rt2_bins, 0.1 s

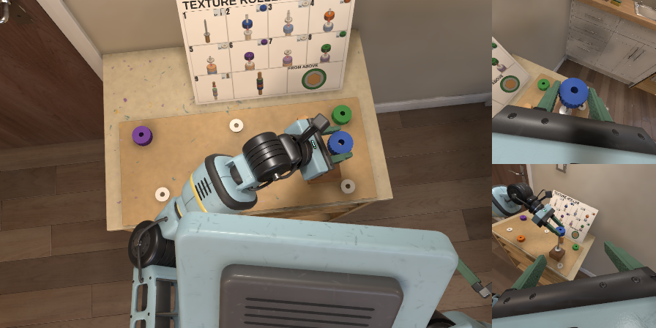R 238 -360 406, 90 15 -42, 33 -85 41, 110. L 474 -256 246, 3 -83 -56, -100 -3 -1, 51. Base. Camera 312 7 1030, 23 -7 -97, -33 -95 0

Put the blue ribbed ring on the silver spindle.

0 128 128 128 128 128 128 0 128 128 126 128 128 128 160 128 128 128
